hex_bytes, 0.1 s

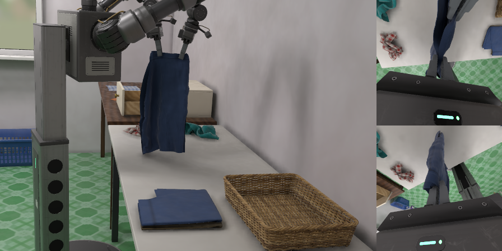R -19 177 1985, -27 96 4, -8 2 -100, 4. L -119 171 2001, 22 98 -1, -7 0 -100, 11. Base. Camera 666, 1 24 97, 100 -6 0

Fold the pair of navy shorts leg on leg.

7EA8178098257EF880F607EE7E17F97FC7F5892ED6800800800
